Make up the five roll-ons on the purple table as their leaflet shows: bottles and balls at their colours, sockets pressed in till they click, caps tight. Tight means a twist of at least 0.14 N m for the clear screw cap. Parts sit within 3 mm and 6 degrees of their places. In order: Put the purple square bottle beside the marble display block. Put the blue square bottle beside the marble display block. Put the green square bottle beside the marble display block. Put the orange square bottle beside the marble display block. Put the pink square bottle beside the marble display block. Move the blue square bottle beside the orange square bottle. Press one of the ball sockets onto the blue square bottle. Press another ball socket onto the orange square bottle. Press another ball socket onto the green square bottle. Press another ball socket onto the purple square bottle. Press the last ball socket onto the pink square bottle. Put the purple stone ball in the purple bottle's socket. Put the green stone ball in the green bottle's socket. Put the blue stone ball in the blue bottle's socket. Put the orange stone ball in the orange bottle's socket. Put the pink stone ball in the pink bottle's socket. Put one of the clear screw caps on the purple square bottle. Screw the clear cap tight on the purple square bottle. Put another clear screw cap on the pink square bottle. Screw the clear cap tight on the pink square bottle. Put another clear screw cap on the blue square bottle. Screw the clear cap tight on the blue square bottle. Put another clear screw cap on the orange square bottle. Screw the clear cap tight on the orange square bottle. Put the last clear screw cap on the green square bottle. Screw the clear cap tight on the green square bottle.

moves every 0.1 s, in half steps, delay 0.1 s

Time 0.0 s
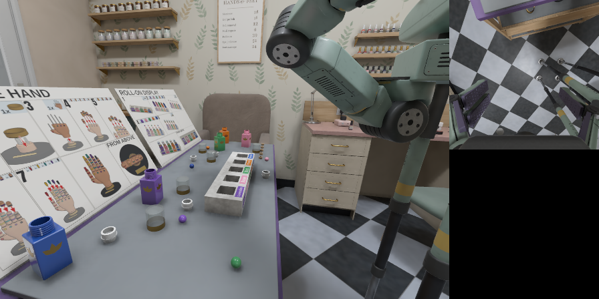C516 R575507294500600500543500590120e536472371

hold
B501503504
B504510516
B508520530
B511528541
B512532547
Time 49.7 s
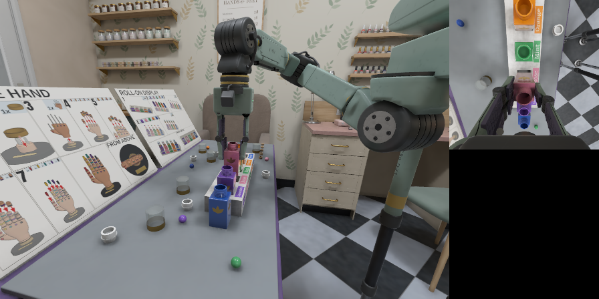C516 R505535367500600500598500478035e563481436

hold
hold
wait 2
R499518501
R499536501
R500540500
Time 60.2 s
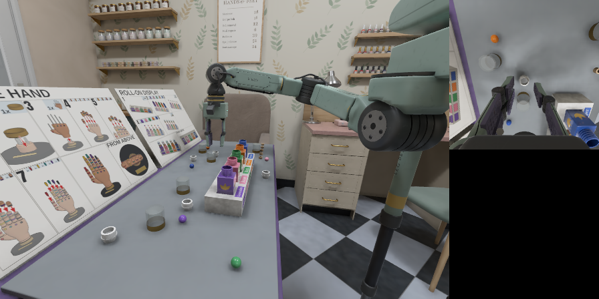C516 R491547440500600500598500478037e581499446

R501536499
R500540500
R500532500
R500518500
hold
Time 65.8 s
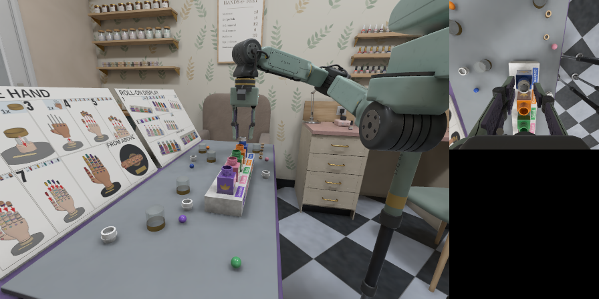C516 R515531414500600500598500478037e598489445

R438474516
R412498524
R402518525
R403534524
R403544524
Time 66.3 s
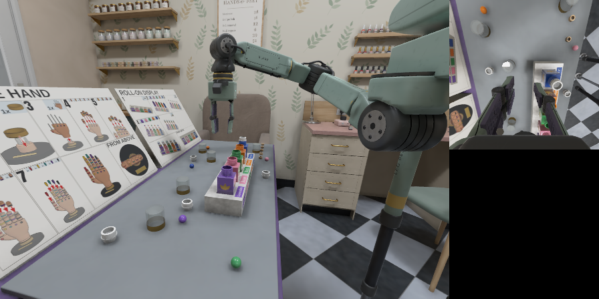C516 R493531420501600499598499478037e578489443

R406550524
R413556522
R430554519
R454548511
R475532506
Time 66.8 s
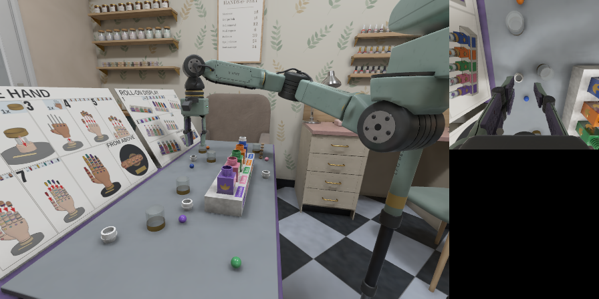C516 R473544425501600499598499478037e562495441

R492514503
hold
hold
hold
R500518500
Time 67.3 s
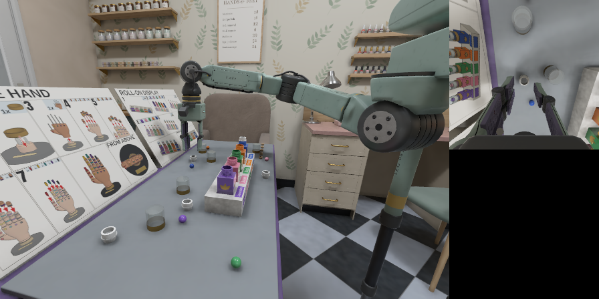C516 R471547425500600500598500478037e560497440

R500536500
R501540501
R501532501
R500516500
R500506500
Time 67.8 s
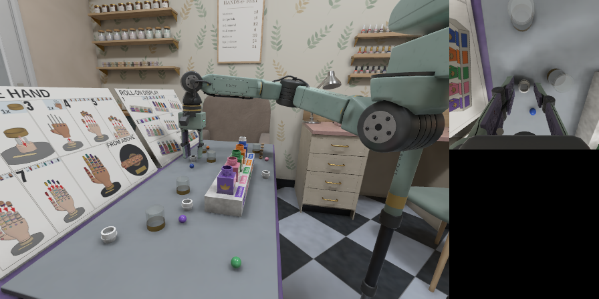C516 R471555426500600500598500478037e560500441

hold
R500500500500500500463
hold
hold
hold
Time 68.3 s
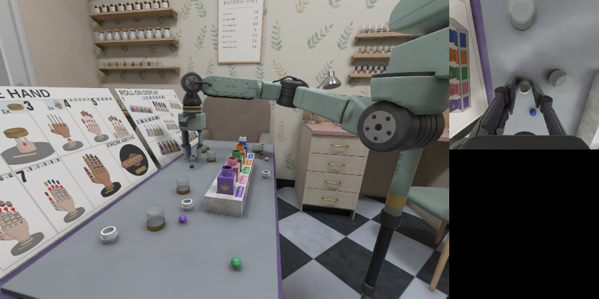C516 R471555426500600500598500478027e560501441

hold
hold
hold
hold
R500482500
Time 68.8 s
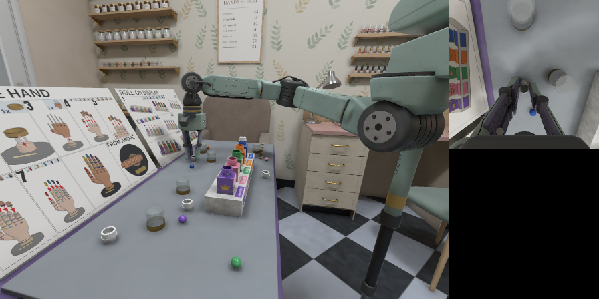C516 R471555425500600500598500478020e560501441

R506460497
R521440487
R537430475
R554432463
R564446456
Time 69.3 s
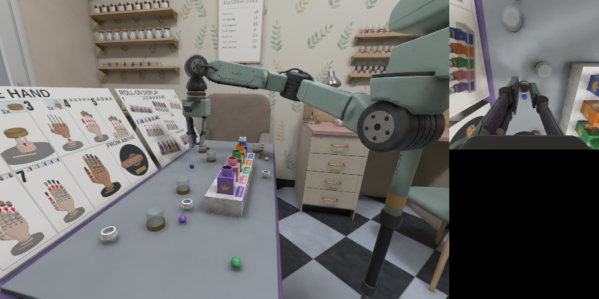C516 R477541422499600500598501478020e564494441

R572456453
R575460450
R576466448
R578472447
R581478447
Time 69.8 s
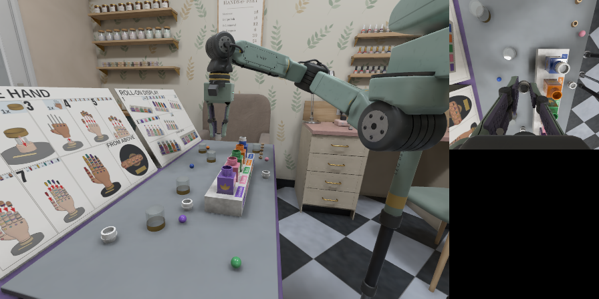C516 R497530408499600501598501478020e578487443

R574486451
R553500465
R531512479
R512512490
R503506497
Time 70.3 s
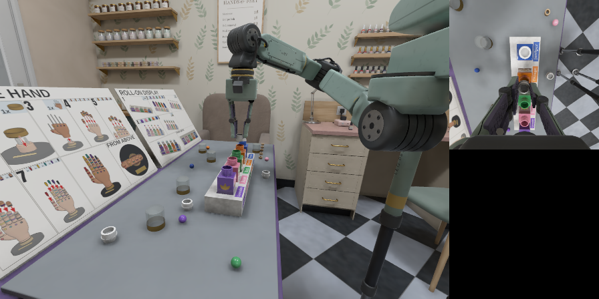C516 R512529398500600500598500478020e588485443

hold
hold
R499508501
R500514503e503500500
R501516501
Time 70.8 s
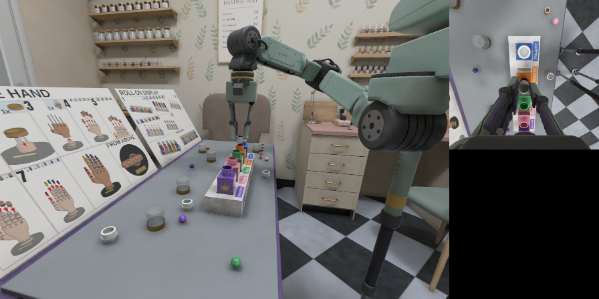C516 R512530398500600500598500478020e588486444

R500516500
R500518500
R500520500
R500522500
R500524500
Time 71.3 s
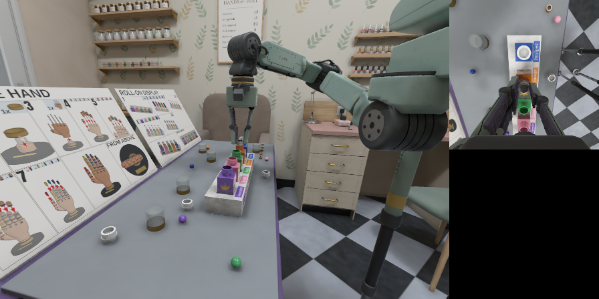C516 R512534398499600500598500478020e589487444

R500518500
hold
R500508500
R500502500
R500500500
hold
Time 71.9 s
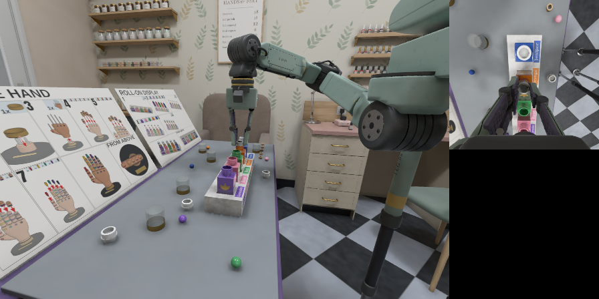C516 R512534398500600500598500478020e589487444

hold
R500500500500500500511
hold
hold
hold
hold
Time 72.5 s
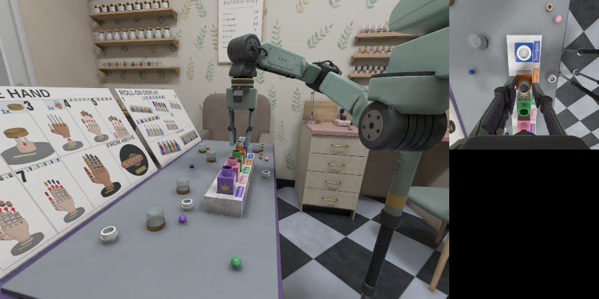C516 R512534398500600500598500478031e589487444

hold
R500490500500500500505
R501470499
R517460494
R545462482
R564488476
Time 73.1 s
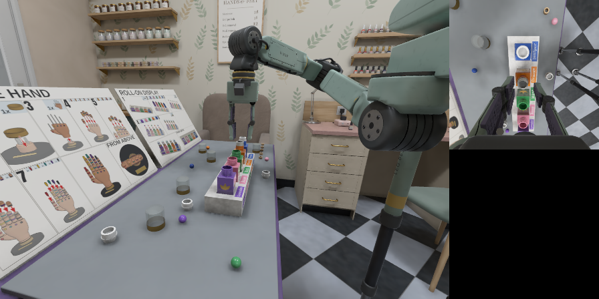C516 R513529398500600500598500478036e590485443

R571528474
R563564477
R548582482
R531578488
R515560495
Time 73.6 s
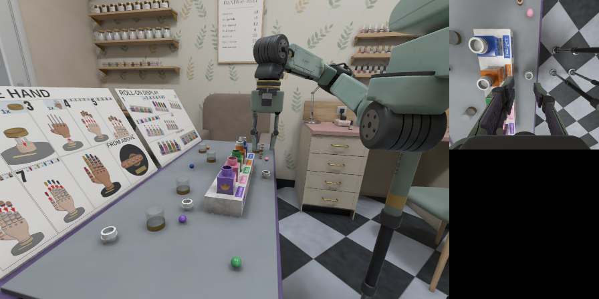C516 R530540391499600500598501478036e602492445

R506534497
hold
R500502500
hold
hold
hold
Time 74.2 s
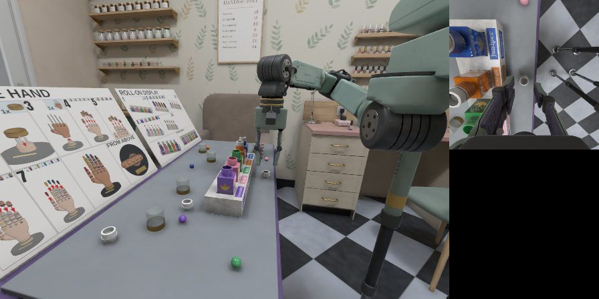C516 R531547391500600500598500478036e603494446

R500518500
R500536500e499508501
R500538500
R500532500
R500518500
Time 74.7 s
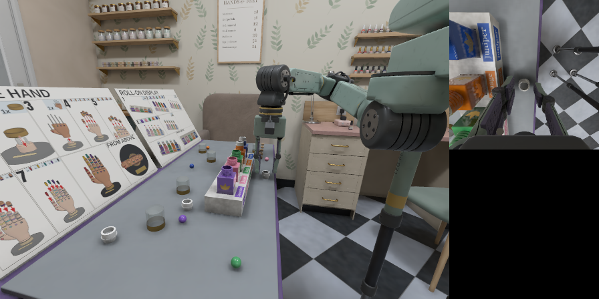C516 R531554391500600500598500478036e603496446

R500506500
hold
R500500500500500500463
hold
hold
hold
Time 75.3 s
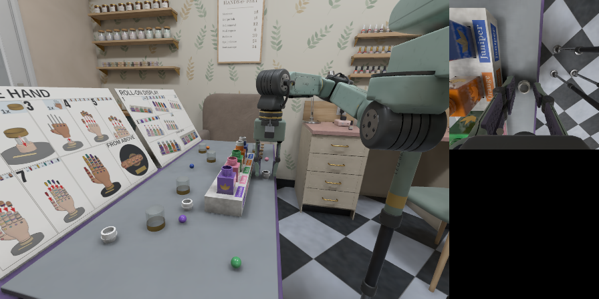C516 R531555391500600500598500478032e603497447

hold
hold
hold
hold
hold
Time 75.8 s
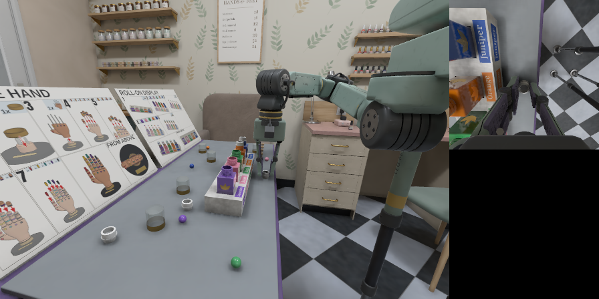C516 R531555391500600500598500478020e603497447

hold
R500476500
R497450500
R489424495
R474406489
R454406484
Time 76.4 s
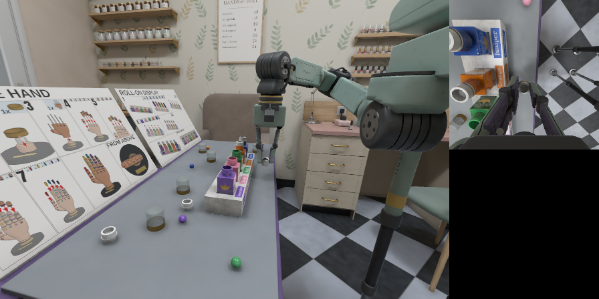C516 R529539390499600500598501478020e600489445

R437416476
R420440471
R413464470
R437498476
R470524488
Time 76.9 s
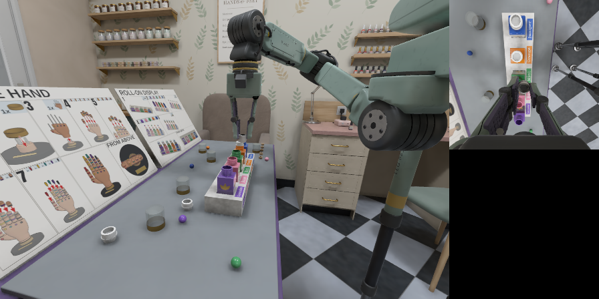C516 R510526383501600500598499478020e579479440

R487522496
hold
hold
hold
R501508501
R501516501
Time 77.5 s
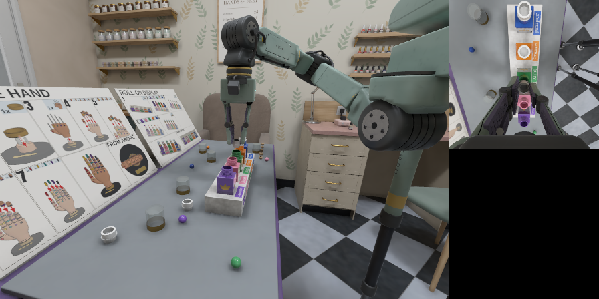C516 R508529382500600500598500478020e577480440

R500518500
R500518500
R500518500
R500520500
R500522500
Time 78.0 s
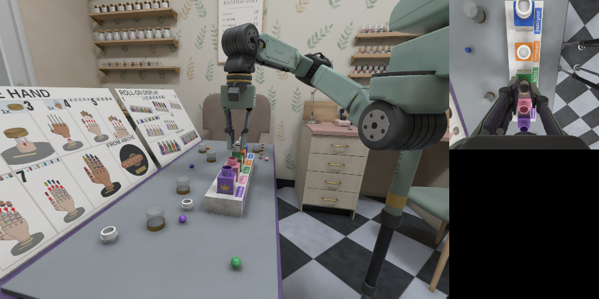C516 R508533383499600500598500478020e577482441

R500524500
R500518500
hold
R500510500
R500502500
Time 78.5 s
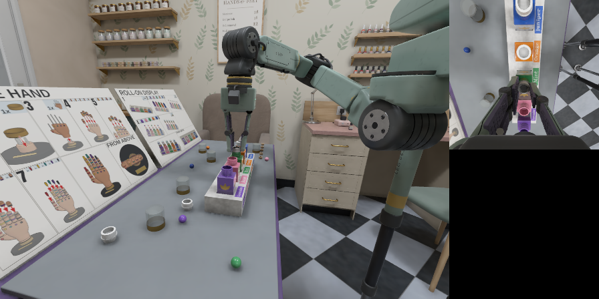C516 R508534382499600500598501478020e577482441

hold
hold
R500502500500500500511
hold
hold
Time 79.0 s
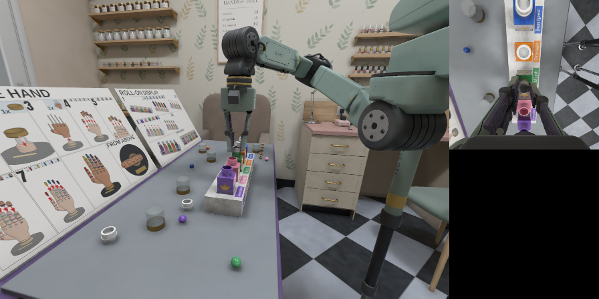C516 R508534382499600500598501478021e577482441

hold
hold
hold
R500496500500500500505
R497480497e500484492
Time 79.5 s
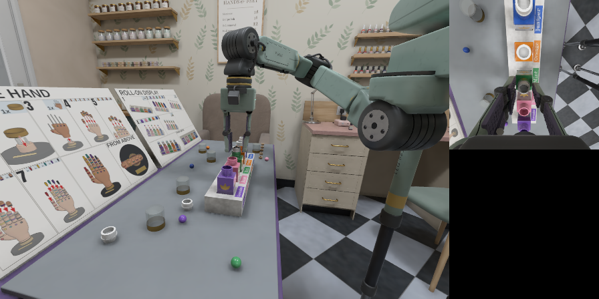C516 R508534382500600500598500478032e577482441

R491466492e488482489
R468472467e440508488
R442490439e405510476
R431508427
R430512426
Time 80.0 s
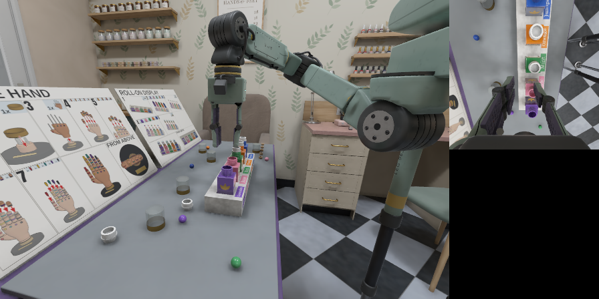C516 R499529373500600500598500478036e566481437

R429516427e402512452
R427520426e398532450
R429524424e406528445
R430524426
R430524426
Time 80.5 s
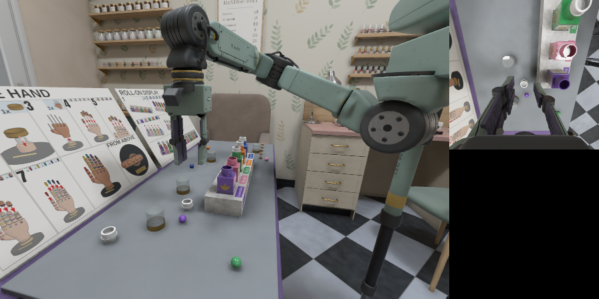C516 R480534353501600500598499478036e539484423

R429526427
R429528427
R430530426
R431530427
R436530434
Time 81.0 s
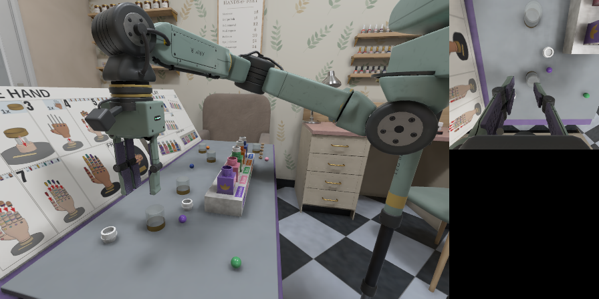C516 R460541333501600500598499478036e520488403

R450528448
R467522466
R483512484
hold
hold
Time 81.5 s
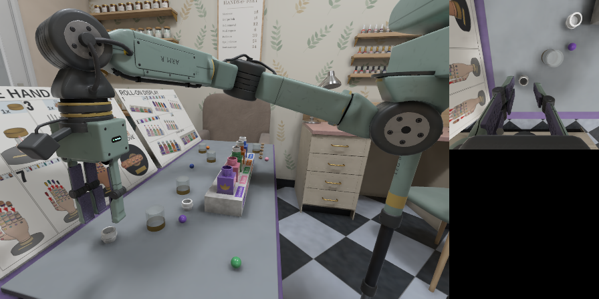C516 R451547323500600500598500478036e512492389

R500500500500500500500
hold
hold
R499518501
R499536501
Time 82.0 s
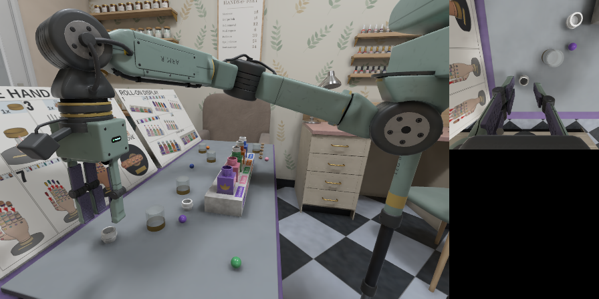C516 R450548323500600500598500478036e512493389

R500540500
R500532500
R500518500
hold
hold
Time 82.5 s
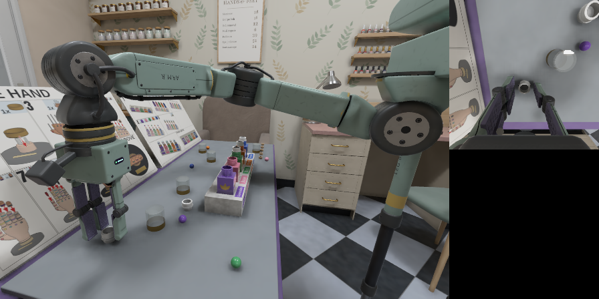C516 R450555323500600500598500478036e511496390

R500500500500500500463
hold
hold
hold
hold
hold
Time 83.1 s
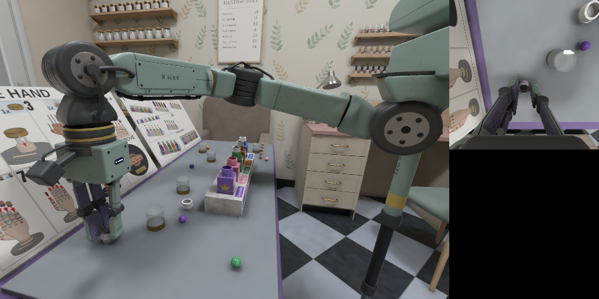C516 R450555323500600500598500478021e511496390

hold
hold
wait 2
R501478501
R509454505
R530434518
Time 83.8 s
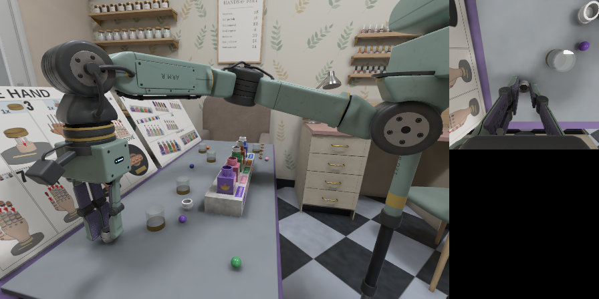C516 R450554323500600500598500478020e511496390

R555428530
R572434540
R583448546
R588458550
R589464551
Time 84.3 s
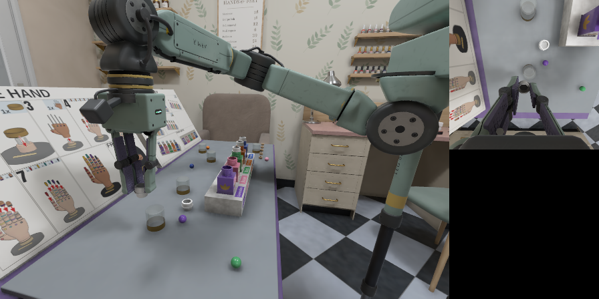C516 R466536332499600500598501478020e521485403

R593468553
R593474553
R593480553
R591486550
R566500538
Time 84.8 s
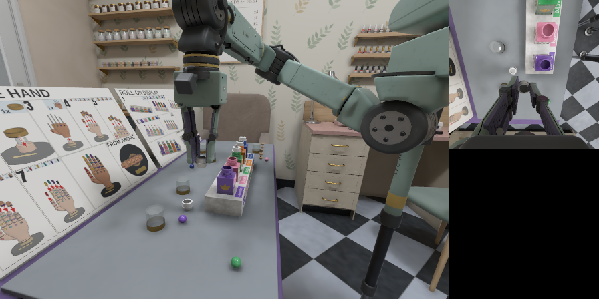C516 R491528346499600500598501478020e540480422

R537512522
R517512508
hold
hold
hold
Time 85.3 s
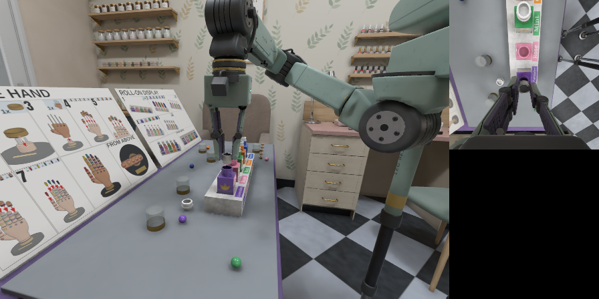C516 R501529351500600500598500478020e547481428

R500508500
R500516500
R499518499
R499516501
R499516501
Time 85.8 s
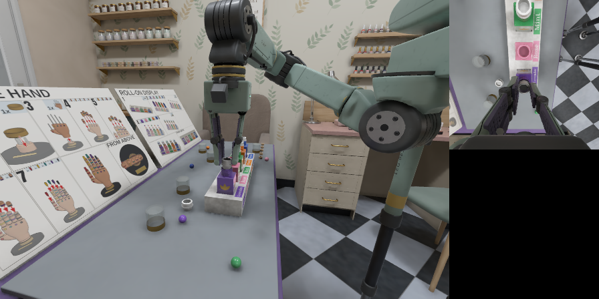C516 R501532351500600500598500478020e547482428

R500520500
R499524499
R499524499
R499518499
hold
R499510499
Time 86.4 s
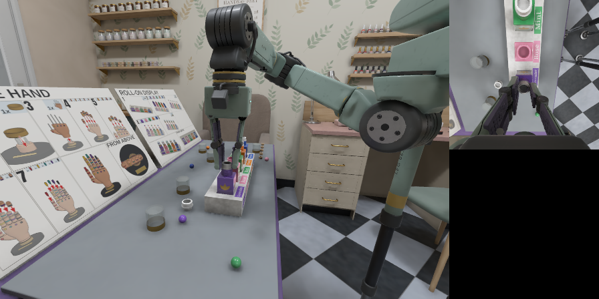C516 R501534351500600500598500478020e547483429

R500502500
hold
R500502500
hold
hold
R499500499500500500512
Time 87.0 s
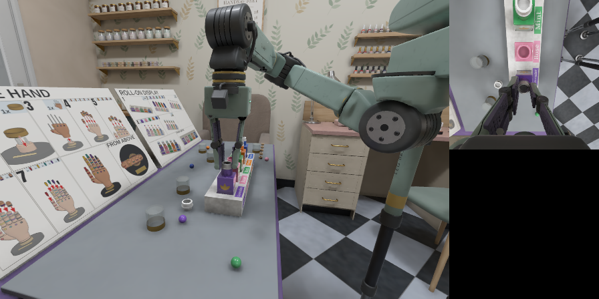C516 R501534351500600500598500478020e547483429

hold
hold
hold
hold
hold
R500490500500500500504
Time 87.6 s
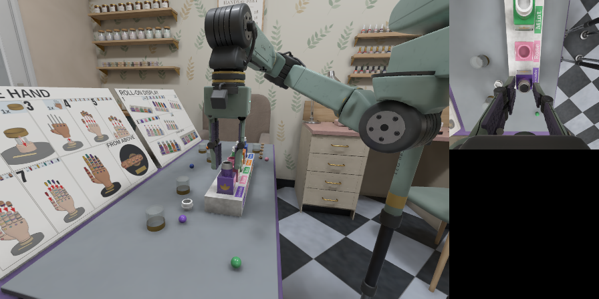C516 R501534351500600500598500478032e547483429

R500472500
R487462499500508500500
R469466495500522500500
R453484491500532500500e477488475
R449502490500536500500e464512477
